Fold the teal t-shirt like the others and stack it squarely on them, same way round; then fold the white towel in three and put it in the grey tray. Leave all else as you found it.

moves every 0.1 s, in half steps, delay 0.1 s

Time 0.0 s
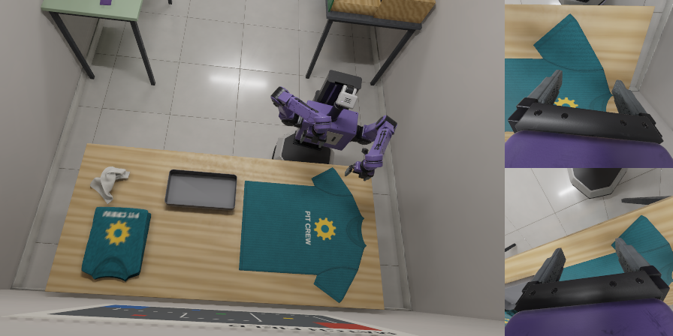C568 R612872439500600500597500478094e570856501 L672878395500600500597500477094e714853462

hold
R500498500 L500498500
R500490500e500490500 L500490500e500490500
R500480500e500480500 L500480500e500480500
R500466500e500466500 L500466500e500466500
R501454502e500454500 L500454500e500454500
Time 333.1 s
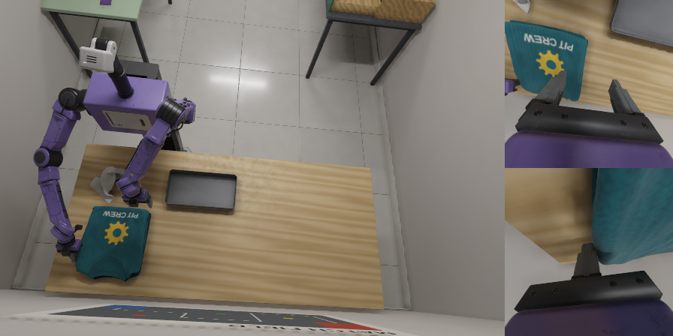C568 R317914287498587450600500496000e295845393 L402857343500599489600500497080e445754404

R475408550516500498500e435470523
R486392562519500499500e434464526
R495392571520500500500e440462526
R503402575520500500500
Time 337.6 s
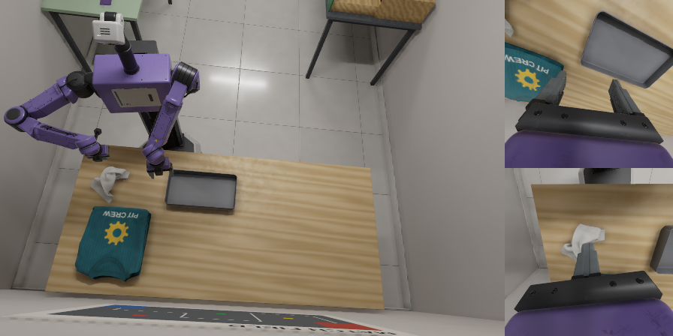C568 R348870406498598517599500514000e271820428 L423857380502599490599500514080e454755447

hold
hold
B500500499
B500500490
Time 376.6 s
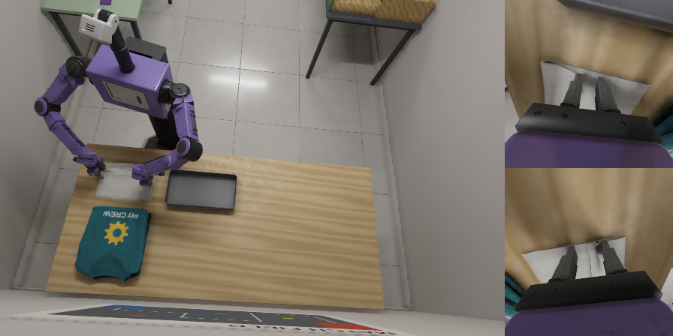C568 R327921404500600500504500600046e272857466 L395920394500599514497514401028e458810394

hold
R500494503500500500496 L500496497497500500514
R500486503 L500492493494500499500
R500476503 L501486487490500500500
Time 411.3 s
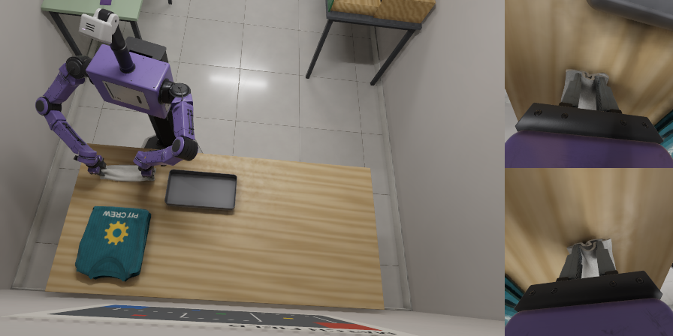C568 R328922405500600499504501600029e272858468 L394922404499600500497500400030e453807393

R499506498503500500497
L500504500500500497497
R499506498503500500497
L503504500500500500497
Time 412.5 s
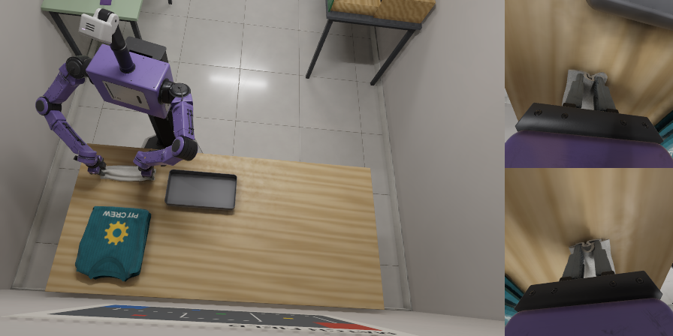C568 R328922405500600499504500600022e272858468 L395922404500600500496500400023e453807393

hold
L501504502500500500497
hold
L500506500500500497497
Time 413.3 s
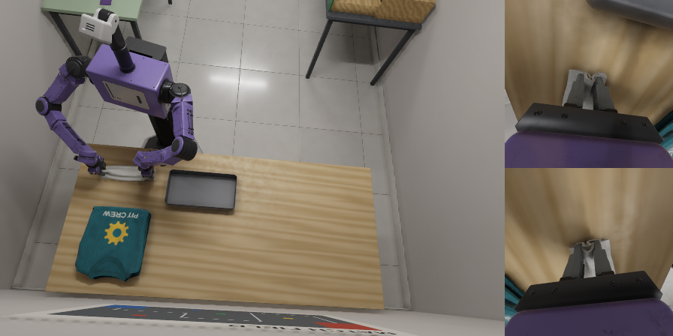C568 R328922405500600499503501600022e272858468 L394922404500600500497500400021e452807393

Le503510500
hold
L502506499502500499497
hold
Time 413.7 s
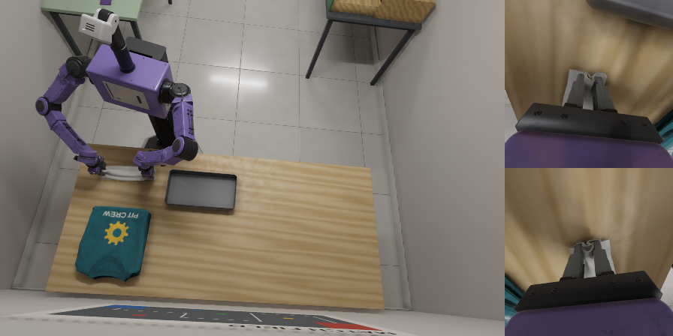C568 R328922405500600499503501600022e272858468 L395922404500600499497499400020e453808393

hold
L501506502500500500497
hold
hold
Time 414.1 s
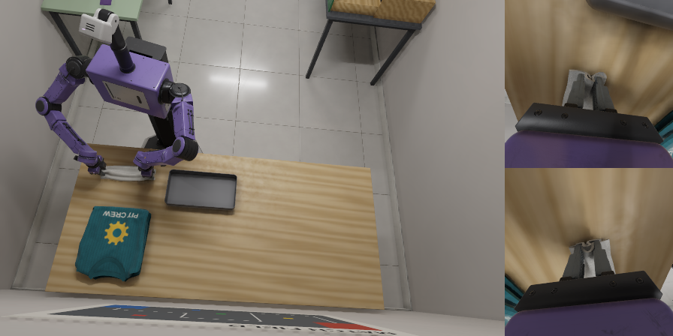C568 R328922405500600499503501600022e272858468 L394922403500600500497500400020e453808393

hold
hold
R498496501502500499493 L503496500502500499493
R498486501 L503486500
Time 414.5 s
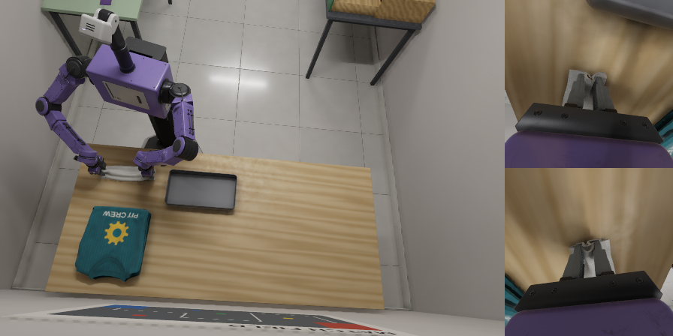C568 R328922405500600499503501600022e272858468 L394922404499600499497499400017e453808393

R498472501502500499493 L502472499502500499493
R498456501 L502456499
R500440500e489478491 L500440500
R500430500e489476488 L501430502
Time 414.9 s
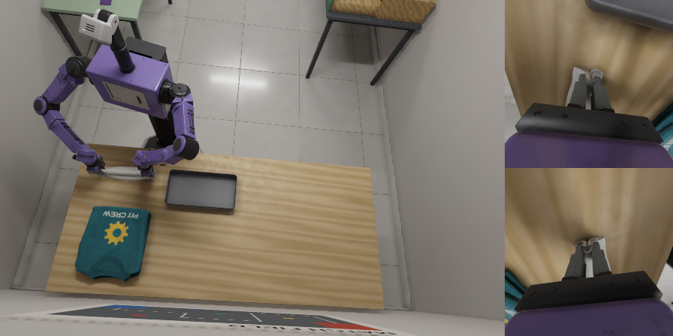C568 R328918405501600500503500600017e271857467 L395918403500600500497500400015e454805394

R499424498501500502493e489474488 L500424500500500500494
R499422498501500502504e489472485 L500422500500500500504
R499420498 L500422497500502500504
R502422499 L500422497e528458522
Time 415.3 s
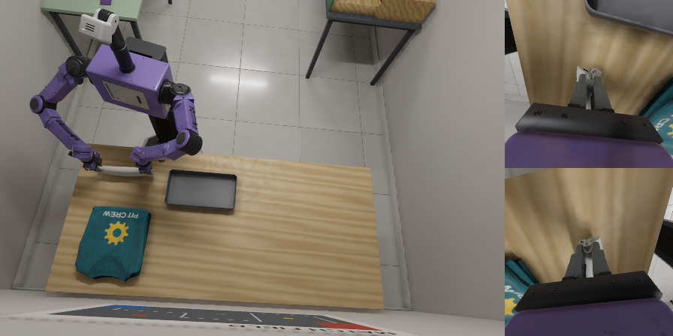C568 R327906405500600500503500600017e269853466 L395906403499600500497500400014e458798396

R499426498 L499428496e525460521
R499434498500500500500 L499434496e524468520
R499448498 L499448496
R499460498 L500460497
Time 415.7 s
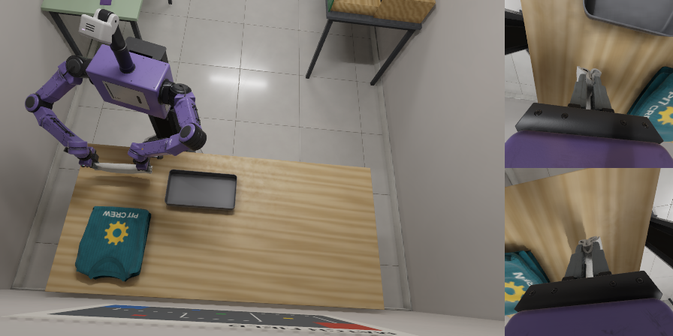C568 R327895405500600500503500600017e267847463 L395895403499600500496500400014e462791399

R500476500
hold
hold
hold
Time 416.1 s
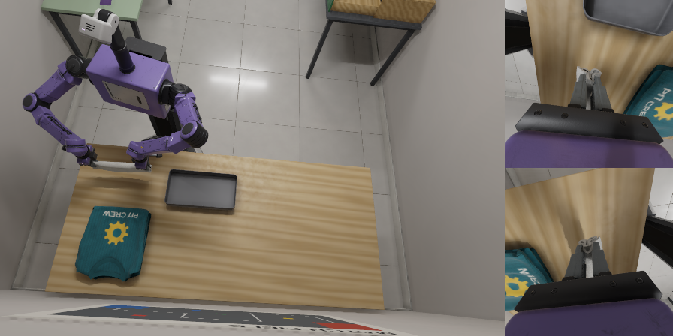C568 R327891405500600500503500600017e266845462 L395891402500600500496500400014e464788401

hold
B501500503
L500500500 B502500512
B504500526
R503500498 L502500499 B506500541
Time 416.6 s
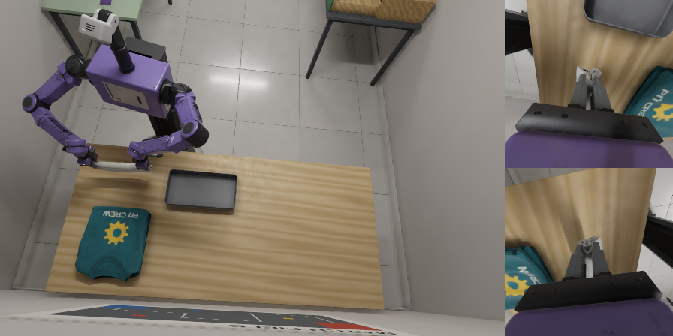C568 R329891403500600500502500600017e267845460 L396891402500600500498500400014e465788401

L504500499500498500500 B509500554
B511501564
R503500498 L504500499 B512501573
B513501579
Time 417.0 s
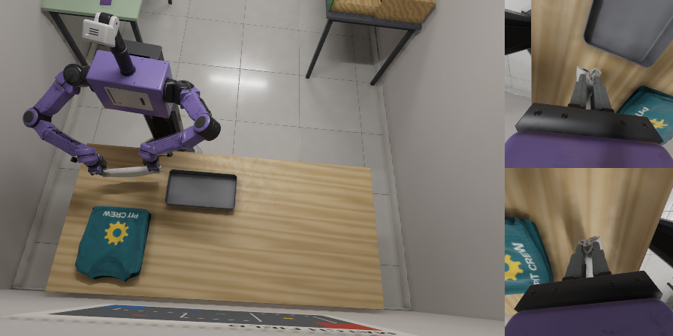C568 R341891394500600500489500599017e272845441 L408891401500600500511500401014e477788410

B513501582
B514501582
R500500500500500500504 B513501580
R500500500500500500504 B513501576
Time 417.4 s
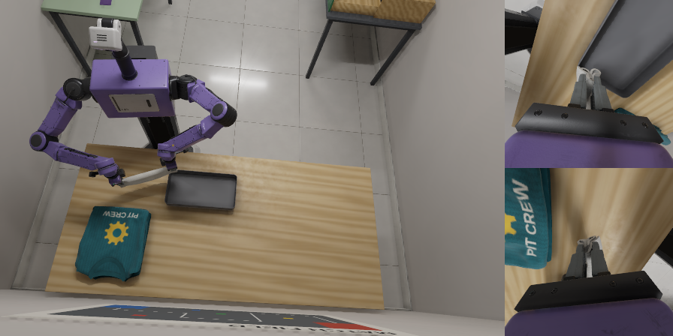C568 R368891380500600500465500594015e287845412 L431891404500600500535500406014e493788427

B511501569
R498498501500500500504 B510501559
B508500547
B506500533
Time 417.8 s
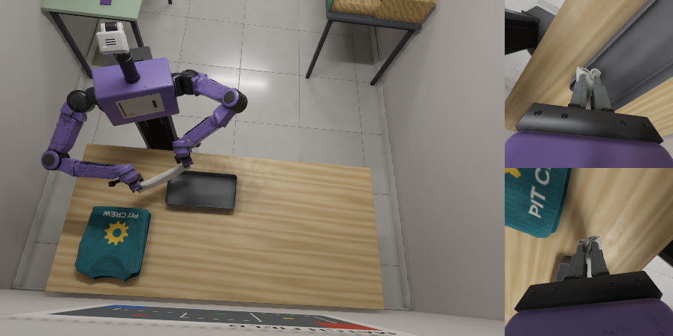C568 R387891374500600501450499586013e305845390 L445891408500600500551500414014e504788445

R496500501 L497500500 B503500519
hold
hold
L497498500
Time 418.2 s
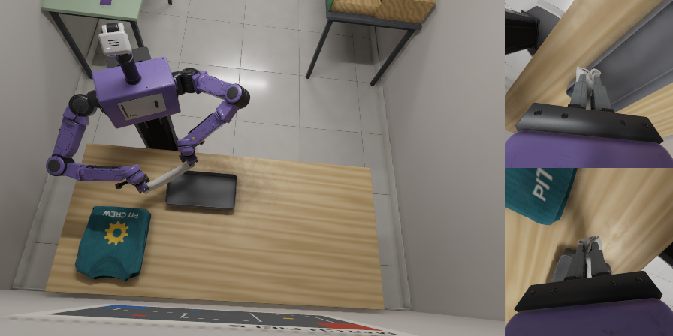C568 R395891373500600501444499583013e312844383 L450891411500600500556500417014e507788451

hold
R500500500
hold
hold
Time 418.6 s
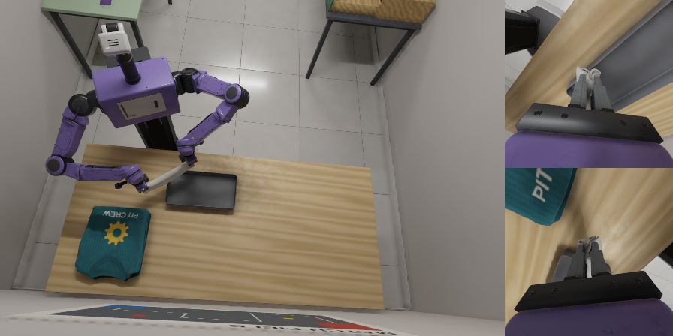C568 R394891373500600501444499583013e312844383 L450891411500600500556500417014e507788450

hold
R504500502500502500500 L509500496500502500500
R512500503500506500500 L520500490500506500500
R522500506500512500500 L539500482500512500500
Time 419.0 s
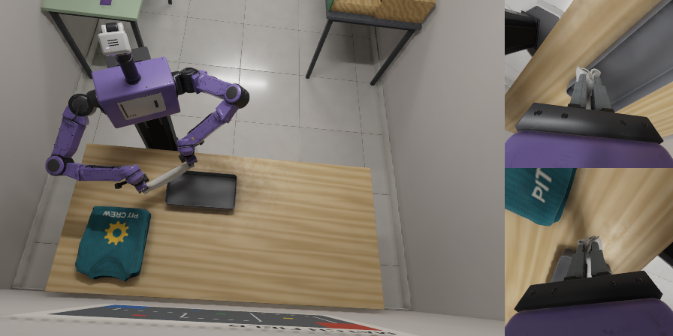C568 R394891373500600501445499583013e311844383 L450891410500600500556500417014e507788450

R531498509500518500500 L553500474500518500500
R541498512500524500500 L568500465500524500500
R549498516497526500500e546502489 L579500459502528499500
R555500517497530500500e552504489 L586500455502530499500e526528528
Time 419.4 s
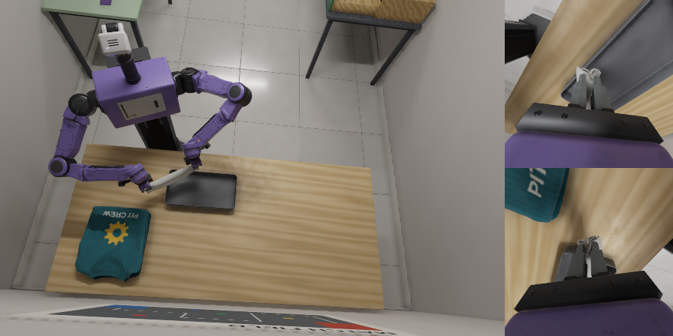C568 R399891375500600501453499588013e315844382 L458891406500600500547500412014e510790454

R559500519499530498500e556504489 L586500452500530497500
R560502518500532500500e559502489 L588502451499532498500
R561502520500532500500e560500491 L587502449499532498500
R564502520500532500500e561500492 L585504447500532500500
